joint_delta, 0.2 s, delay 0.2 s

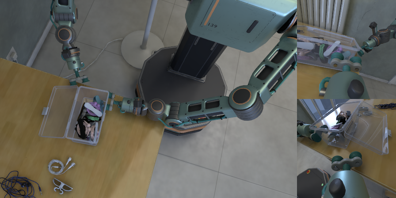R joints 139 69 -35 109 -46 -14 77, 412 -471 26, 70 51 -51, 60 -80 2, 40. L joints 74 -19 46 62 -36 4 94, 456 -346 50, 11 -99 -8, -99 -11 0, 0. Torso joints 599. Camera 828 -226 1075, -39 3 -92, -27 95 14

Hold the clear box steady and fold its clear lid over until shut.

R447478606444581454530500 L504500500501504497503500
